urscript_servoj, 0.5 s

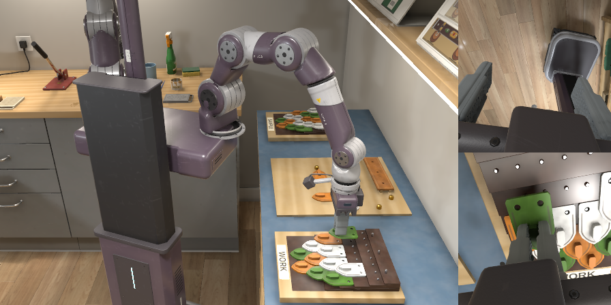R joints 106 26 45 81 1 29 -38, -47 -561 85, 1 1 -100, -93 -36 -1, 11. L joints 32 24 -6 118 0 44 -32, 363 377 263, 0 0 -100, 0 -100 0, 94. Torso joints 852. Base. Camera -1066 -697 849, 81 35 -47, 39 -92 -3
servoj([1.8559, 0.4509, 0.7927, 1.4053, 0.0190, 0.5020, -0.6676]) # right
rq_move(225) # right
servoj([0.5587, 0.4129, -0.1064, 2.0643, 0.0042, 0.7707, -0.5626]) # left
rq_move(0) # left
set_torso([0.852])
set_base([0.000, 0.000, 0.0000])

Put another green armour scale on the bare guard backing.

servoj([1.8693, 0.5051, 0.7989, 1.3698, 0.0045, 0.4714, -0.6690]) # right
rq_move(255) # right
servoj([0.5580, 0.4118, -0.1063, 2.0656, 0.0029, 0.7692, -0.5609]) # left
set_base([0.000, 0.000, 0.0004])
